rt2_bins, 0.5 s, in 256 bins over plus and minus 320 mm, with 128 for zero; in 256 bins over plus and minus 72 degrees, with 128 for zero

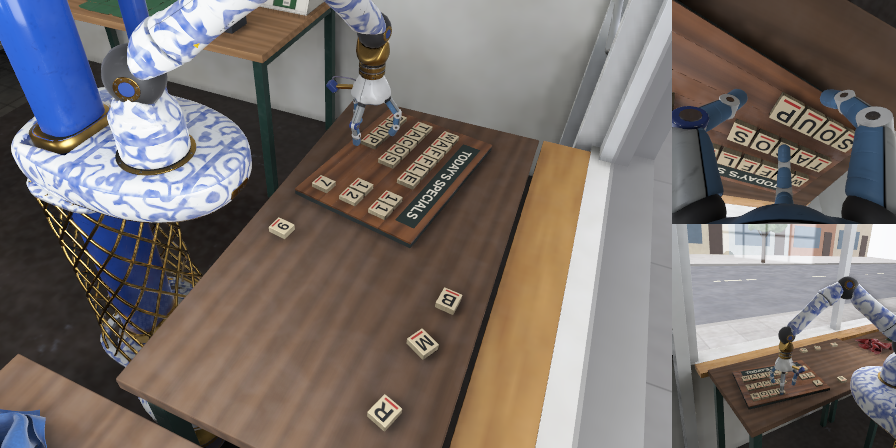R 370 388 59, 0 1 -100, 15 99 1, 93, tips 0 -54 147, 46 27 147, -48 28 147. Base. Camera 768 -626 777, -31 65 -69, 90 44 0

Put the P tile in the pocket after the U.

0 108 107 159 127 128 130 81 128 128 128 128 128 128 128 128 128 128 128 128
